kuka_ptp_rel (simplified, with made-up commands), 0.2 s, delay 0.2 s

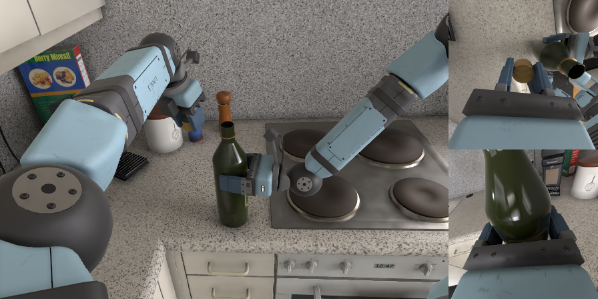R joints -67 142 31 110 127 52 159, 661 -210 152, 82 57 0, 57 -82 0, 77. L joints 106 -14 -108 35 -54 74 153, 739 -170 277, 8 -31 -95, -96 -29 1, 34. Torso joints 329. Camera 206 157 613, 65 -51 -56, -65 -76 -7

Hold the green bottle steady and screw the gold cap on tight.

R: PTP_REL {A1 0.07, A2 -0.03, A3 0.00, A4 0.03, A5 0.00, A6 -0.04, A7 0.02}
R: GRIP(66.6)
L: PTP_REL {A1 2.46, A2 1.71, A3 0.42, A4 7.10, A5 1.11, A6 -2.31, A7 2.00}
L: GRIP(24.6)
